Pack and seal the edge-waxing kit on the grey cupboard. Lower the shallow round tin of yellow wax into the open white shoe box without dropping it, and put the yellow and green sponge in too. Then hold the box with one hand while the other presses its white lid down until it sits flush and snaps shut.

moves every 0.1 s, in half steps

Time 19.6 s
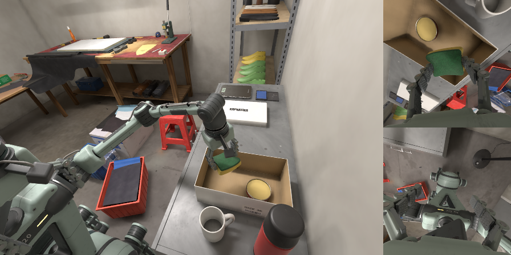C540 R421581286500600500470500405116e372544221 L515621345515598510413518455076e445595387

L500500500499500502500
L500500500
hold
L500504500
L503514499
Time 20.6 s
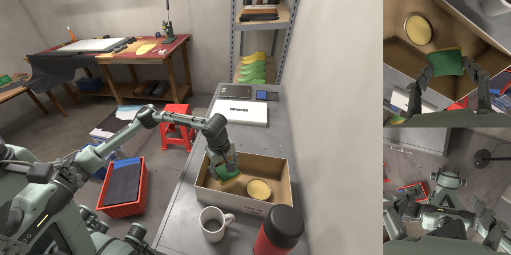C540 R421581286500600500470500405116e372544221 L516640345514598510412517455076e445601391

L500584500
L500574500
L500556500
L500538500
L500526500
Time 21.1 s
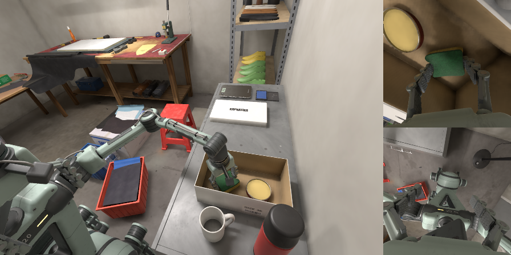C540 R421581286500600500470500405116e372544221 L517656345515598510412518455076e445609394

L500522500500500500532
hold
hold
hold
hold
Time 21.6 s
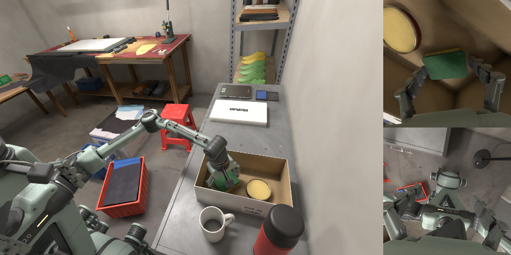C540 R421581286500600500470500405116e372544221 L517658345515598510412518455107e445610395

L500500500
hold
hold
hold
L500480500
L500458500e499478495
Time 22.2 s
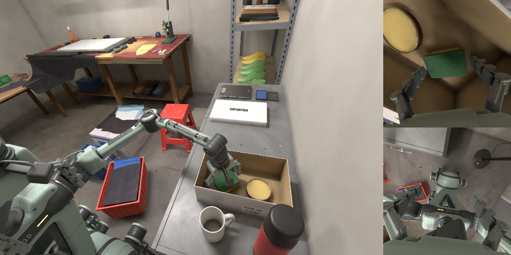C540 R422581286500600500470500405116e372544221 L517655345515598510412518455108e445609395

L498432499
L498412499
L500400500
L501398503500500500497
L503406515499494497500e497460485
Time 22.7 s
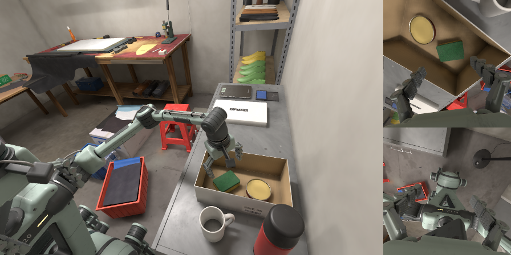C540 R421581286500600500470500405116e372545221 L517630345515598509413518455108e445600390

L507422532497488494492e489466498
L514454555493482489500e480488523
L520486577490474485486
L522500585490470482500
L522502585490472482494
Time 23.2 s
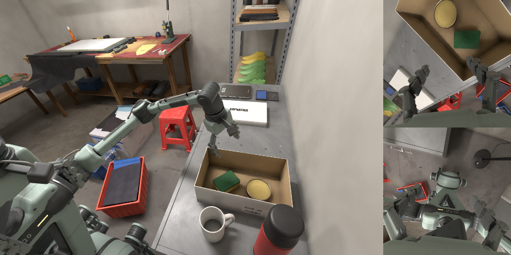C540 R421581286500600500470500405116e372545221 L521621364526596506427523435093e440598397

L520502584490472482500
L520502584490472482494
L520502584490472482500e472516537
L520502584489470484494e472514532
L520500584490470482500e473516530
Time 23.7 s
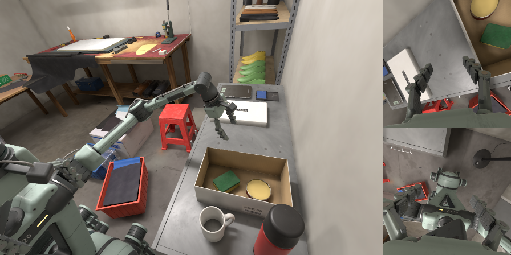C540 R421581286500600500470500405116e372544221 L527622387540592504453525416078e431604408

L522500585490472482493e472516528
L522502585490472482500
L520502584490472482494
L520502584490472482500
L520504584490472482494
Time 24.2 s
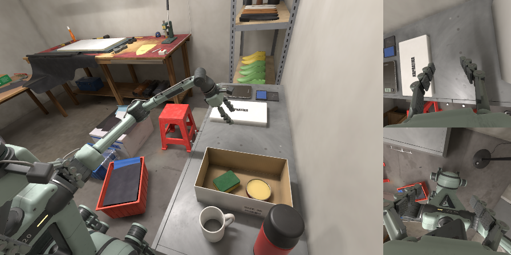C540 R421581286500600500470500405116e372544221 L533622411553585508481520404065e425608414

L521512587490472482500
L522518592490470482500
L523526595490470482500
L521536594491472483500
L522544592491474483500
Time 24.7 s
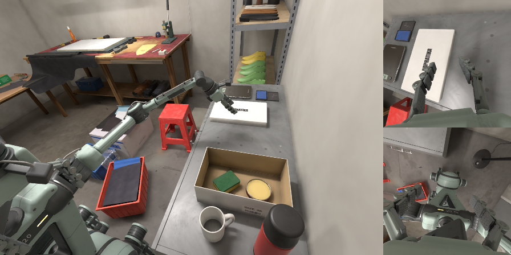C540 R421581286500600500470500405116e372544221 L539630437563576515511511401061e422613417

L522550589491476483500e496510507
L520552588492476486500
L519552583492478486500
L516550563494484490500
L511546544497488494500
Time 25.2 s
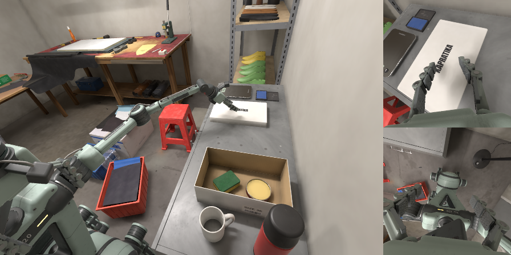C540 R421581286500600500470500405116e372544221 L544644458567570522530501405061e424616417

L507538520499494495500
L503532506499498497500
L500518500
hold
L501500498
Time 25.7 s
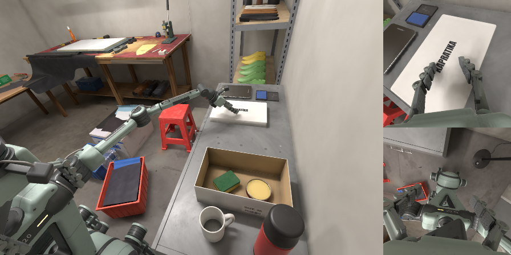C540 R421581286500600500470500405116e372544221 L544649460568569523532500405061e423619417

hold
L500502500
L500506500
L500510500
L500510500
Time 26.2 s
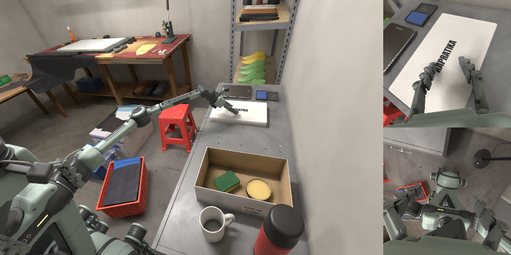C540 R421581286500600500470500405116e372544221 L545651460568569523532500405061e423619417

L497506501
L485502503
L470502503
L459504503
L453504505
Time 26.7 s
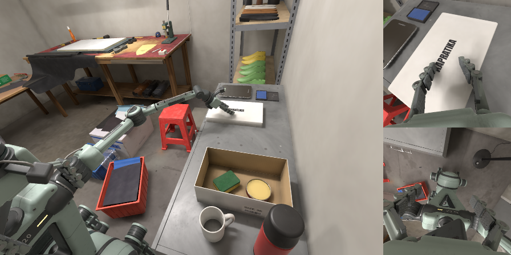C540 R421581286500600500470500405116e373544221 L537651461568569523532500405061e416620421

L450504506
L450506506
L450506506
L450506506
L457506507
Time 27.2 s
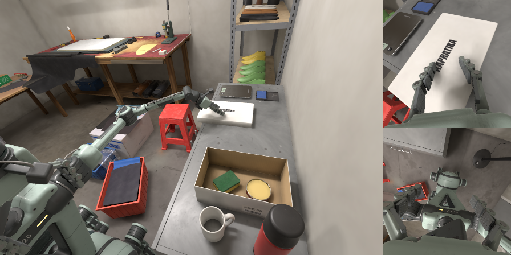C540 R421581286500600500470500405116e373544221 L524651462569569523532500405061e401624428

L469506505
hold
L499508502
L504508500
hold
